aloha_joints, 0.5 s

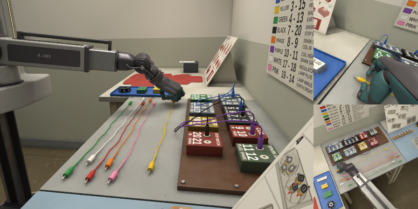R joints -15 83 80 15 -42 14, 692 245 10, -2 39 -92, 100 4 -1, 6, tips 18 30 104, 18 66 105, 6 36 86, -9 31 78, -18 32 70. Torso joints 609. Base. Camera 829 -762 314, -19 93 -30, 98 20 -2
[-0.268, 1.447, 0.080, 0.255, -0.740, 0.243, 0.06, 0.018, 0.030, 0.104, 0.018, 0.066, 0.105, 0.006, 0.036, 0.086, -0.009, 0.031, 0.078, -0.018, 0.032, 0.070, 0.609, 0.000, 0.000, 0.000]

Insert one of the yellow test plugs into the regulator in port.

[-0.272, 1.410, 0.081, 0.253, -0.689, 0.233, 0.03, 0.017, 0.033, 0.104, 0.018, 0.062, 0.105, 0.006, 0.036, 0.087, -0.009, 0.031, 0.078, -0.018, 0.032, 0.071, 0.608, 0.000, 0.000, 0.000]
